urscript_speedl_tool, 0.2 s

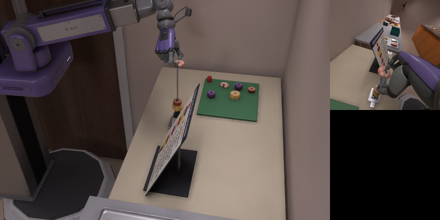R 31 746 1194, 37 92 -13, -34 0 -94, 8, tips 18 28 104, 18 69 105, 7 33 70, -8 29 65, -17 31 57. Base. Camera 1030, -2 63 78, 100 3 0

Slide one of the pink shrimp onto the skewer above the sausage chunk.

speedl(in_tool([-0.003, 0.001, 0.001, 0.00, 0.00, 0.00]), a=5)
rq_move(255)
set_thumb([0.000, 0.000, 0.000])
set_index([0.000, 0.000, 0.000])
set_middle([0.000, -0.002, 0.009])
set_ring([0.000, 0.005, 0.005])
set_little([0.001, 0.000, 0.009])
set_base([0.000, 0.000, 0.00])
